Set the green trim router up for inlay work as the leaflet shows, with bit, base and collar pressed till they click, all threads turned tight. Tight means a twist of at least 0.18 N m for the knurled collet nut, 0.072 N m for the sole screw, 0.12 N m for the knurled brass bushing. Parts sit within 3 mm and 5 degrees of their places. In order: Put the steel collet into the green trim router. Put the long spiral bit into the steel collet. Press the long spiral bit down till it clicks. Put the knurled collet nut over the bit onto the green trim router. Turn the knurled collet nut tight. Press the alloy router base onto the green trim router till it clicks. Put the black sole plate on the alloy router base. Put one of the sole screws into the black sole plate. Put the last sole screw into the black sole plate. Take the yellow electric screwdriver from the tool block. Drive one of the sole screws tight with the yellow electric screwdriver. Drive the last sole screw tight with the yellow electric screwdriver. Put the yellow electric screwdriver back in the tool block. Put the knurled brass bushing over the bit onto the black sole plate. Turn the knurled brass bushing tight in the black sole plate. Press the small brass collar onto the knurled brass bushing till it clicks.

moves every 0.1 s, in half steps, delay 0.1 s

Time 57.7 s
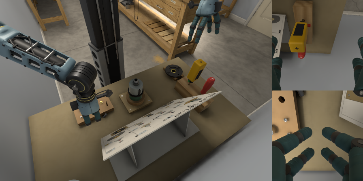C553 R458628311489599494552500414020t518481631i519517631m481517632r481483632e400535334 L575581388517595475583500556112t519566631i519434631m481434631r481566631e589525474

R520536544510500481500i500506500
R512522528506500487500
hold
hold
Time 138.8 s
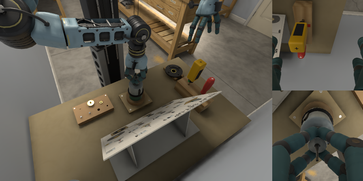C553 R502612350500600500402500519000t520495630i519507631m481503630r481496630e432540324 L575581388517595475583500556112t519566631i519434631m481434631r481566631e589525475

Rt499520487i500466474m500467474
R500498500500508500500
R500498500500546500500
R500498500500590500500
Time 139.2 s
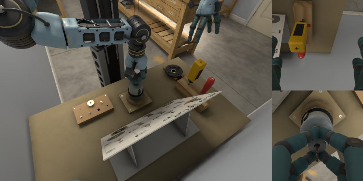C553 R502612351500600500402500521000t520498629i519506631m481503630r481497629e432540324 L575581388517595475583500556112t519566631i519434631m481434631r481566631e589525475

R498498501500624500500
R498498501500638500500t498518489i500467477m500469477r500529480
R498498501498642501500t498521487i500464473m500466473r500531476
R498498501498642501500
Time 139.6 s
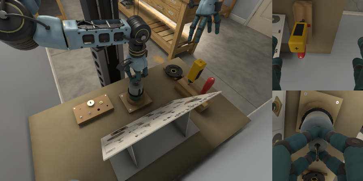C553 R502612351500600500438499578000t520498629i519507631m481503631r481497629e431543327 L575581388517595475583500556112t519566631i519434631m481434631r481566631e589525475

R498498501498642501500
R498500501499642498500
R498500501499642498500
R496498501499642498500
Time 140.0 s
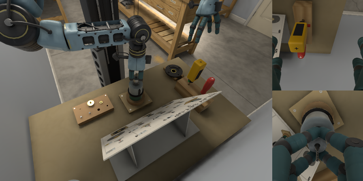C553 R502612350500600500515500599000t520498629i519507631m481503631r481497629e429548331 L575581388517595475583500556112t519566631i519434631m481434631r481566631e589525475

R496498501500642500500
R496498501500642500500
R496498501500642500500
R497498503500642500500
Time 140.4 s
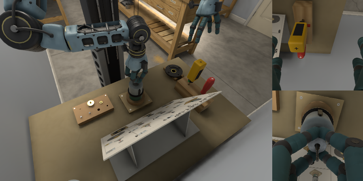C553 R502612350500600500583500556000t520498629i519507631m481503631r481497629e427553336 L576581388517595475583500556112t519566631i519434631m481434631r481566631e589525475

R497500503500642500500
R497500503500642500500
R497498503498642501500
R499498503498642501500
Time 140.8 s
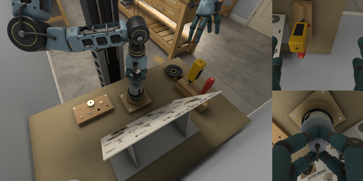C553 R502612350500600500598500478000t520498629i519507631m481504631r481497629e426558343 L575581388517595475583500556112t519566631i519434631m481434631r481566631e589525475

R499498503500642500500
R499498503500642500500
R499500503500642500500m500465472
R499500503498642501500e511530566
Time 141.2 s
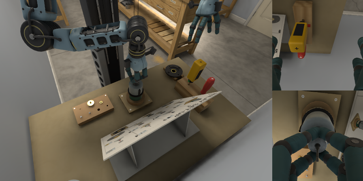C553 R502612350500600500550501413000t520498629i519507631m481504631r481498629e426564352 L575581388517595475583500556112t519566631i519434631m481434631r481566631e589525475

R499498503498642501500
R499498503498642501500
R499500503500642500500
R499500503499642498500
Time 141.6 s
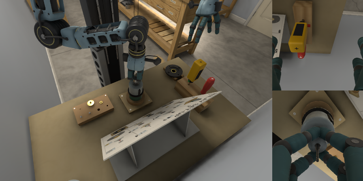C553 R502613350500600500470500404000t520498629i519507631m481504631r481498629e428569364 L575581388517595475583500556112t519566631i519434631m481434631r481566631e589525474

R499498503498642501500e529514583
R498498501498634501500
R498500501498596501500
hold
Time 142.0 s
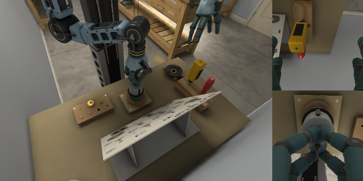C553 R502613350500600500411500455000t520498629i519507631m481505632r481498629e432572378 L576581388517595475583500556112t519566631i519434631m481434631r481566631e589525474

R498498501500518500500m500464471
hold
hold
hold
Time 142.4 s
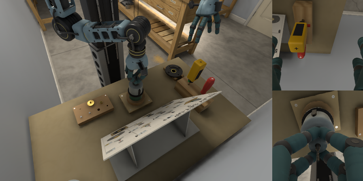C553 R502613350500600500405500468000t520498629i519507631m481506632r481498628e434572382 L575581388517595475583500556112t519566631i519434631m481434631r481566631e589525474

hold
Rt499520487i500465473r500529478
Rt499513492i500473482m500471480r500521486
Rt499499499i500492495m500491493r500502498
Rt499489502i500506499m500506498r500488502
Rt499488502i500508500m500509499r500487503
Ri500509501m500512501r500487503
Rt499493501i500508501m500510501r500488502
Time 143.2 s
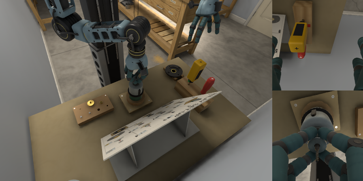C553 R502613350500600500405500468004t519490630i519510630m481509630r481493629e434572382 L575581388517595475583500556112t519566631i519434631m481434631r481566631e589525474

R498500501t499498501i500503501m500504501r500495501
Ri500501500m500501500r500499500
Rt500501500i500499500m500498500r500502500
R496500501500492500500
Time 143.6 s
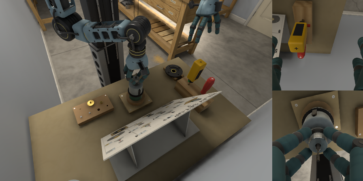C553 R502613350500600500405500468016t518484632i519516631m481517631r481483631e434572382 L576581388517595475583500556112t519566631i519434631m481434631r481566631e589525474

R496500501500454500500
R498500501500410500500
R497498499500378500500e470492420
R497498499500364500500
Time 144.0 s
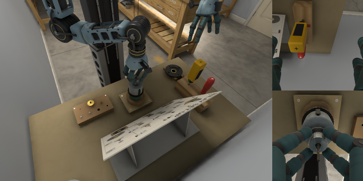C553 R502613351499600500419499441014t518485631i519515631m481515631r481485631e433572379 L575581388517595475583500556112t519566631i519434631m481434631r481566631e589525474

R496500499502360499500
R496500499502360499500
R496500501502360499500
R498498501502360499500
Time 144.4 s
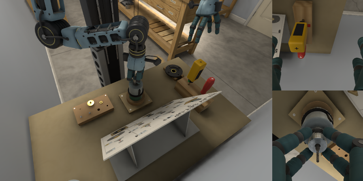C553 R502613350499600499487499401014t518485631i519515631m481515631r481485631e428569365 L575581388517595475583500556112t519566631i519434631m481434631r481566631e589525474

R498498501502360499500
R498498501502360499500
R496500501502360499500
R496500501500360500500
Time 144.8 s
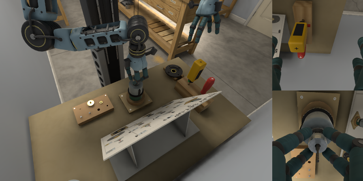C553 R502612351500600500563500422014t518485631i519515631m481515631r481485631e426564353 L575581388517595475583500556112t519566631i519434631m481434631r481566631e589525474

R498500501500360500500
R498498501500360500500
R498498501503360501500
R498498501503360501500
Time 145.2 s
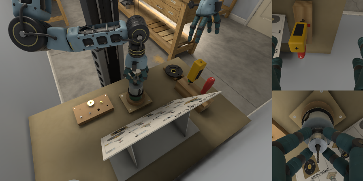C553 R502613351500600499600500492014t518485631i519515631m481515631r481485631e426559343 L575581388517595475583500556112t519566631i519434631m481434631r481566631e589525474

R498500501501360502500
R498500501500360500500
R498500501500360500500
R498498501502360499500
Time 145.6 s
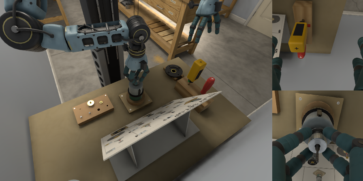C553 R502613350500600499574500567014t518485631i519515631m481515631r481485631e427553336 L575581388517595475583500556112t519566631i519434631m481434631r481566631e589525474

R498498501502360499500
R498498501500358500500
R498500501500358500500
R498500501500358500500
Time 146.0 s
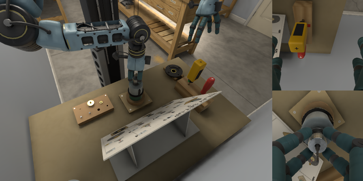C553 R502613350500600500501500600014t518485631i519515631m481515631r481485631e429548331 L575581388517595475583500556112t519566631i519434631m481434631r481566631e589525475

R498498501500360500500
R498498501500360500500
R498498501500360500500
R498500501500368500500
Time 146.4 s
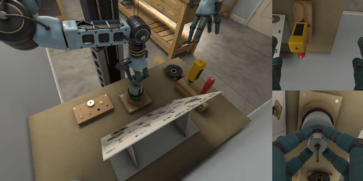C553 R502613350500600500428500570014t518485631i519515631m481515631r481485631e431543327 L575581388517595475583500556112t519566631i519434631m481434631r481566631e589525475

R498498501500404500500
hold
R497498503500482500500
hold
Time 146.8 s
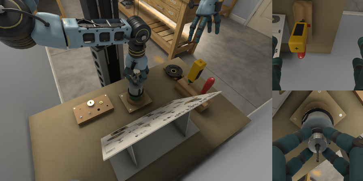C553 R502612350500600500403500525014t518485631i519515631m481515631r481485631e432540324 L575581388517595475583500556112t519566631i519434631m481434631r481566631e589525475

hold
R498500501
Rt500505500i500495500m500495500r500505500
hold
Rt500505500i500495500m500495500r500505500
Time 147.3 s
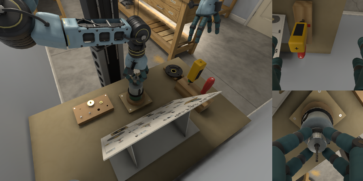C553 R502613350500600500403500524013t518486631i519515631m481514631r481486631e432540324 L575581388517595475583500556112t519566631i519434631m481434631r481566631e589525475

Rt500506500i500494500m500495500r500505500
Rt500501500i500495500m500495500r500506500
Rt500501499i500499499m500499499r500502499
Rt500510495i500485493m500486493r500515493
Rt500519489i500473483m500474483r500527483
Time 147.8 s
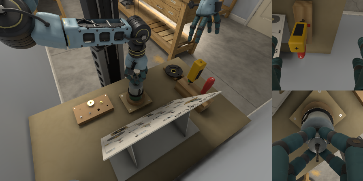C553 R502613350500600500403500524003t519490632i519509632m481509632r481491632e432540324 L575581388517595475583500556112t519566631i519434631m481434631r481566631e589525475

Rm500474484
Rt500516492
Rm500477486
hold
R498498501500524500500t499501502i500498501m500499502r500502501
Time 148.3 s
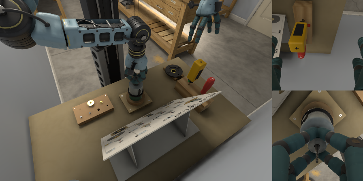C553 R502613350500600500403500524000t519495629i519506630m481505629r481494630e432540324 L575581388517595475583500556112t519566631i519434631m481434631r481566631e589525475

R498498501500568500500t499505497i500488494m500490495r500512494
R498498501500610500500t499515491i500474484m500476485r500526484
R498500501500632500500t499524484i500464472m500465473r500537472
R498498501500640500500i500465473m500466474r500536473
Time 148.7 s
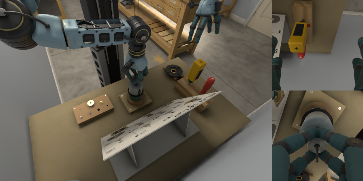C553 R502613350500600500420500560000t519496629i519504630m481505630r481494631e432542326 L575581388517595475583500556112t519566631i519434631m481434631r481566631e589525475

R498498501498642501500t499520488i500468475
R498498501500642500500m500469476r500533475
R498498501500642500500t499518489i500466474
R496498501499642498500
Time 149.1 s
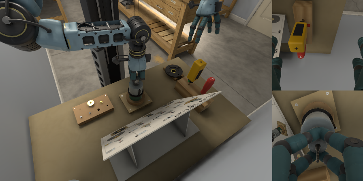C553 R502613350500600500489500599000t519499627i519505631m481503629r481497630e430546329 L576581388517595475583500556112t519566631i519434631m481434631r481566631e589525475

R496498501498642501500
R497498503500642500500r500533474
R497498503500642500500i500465473
R497500503499642498500
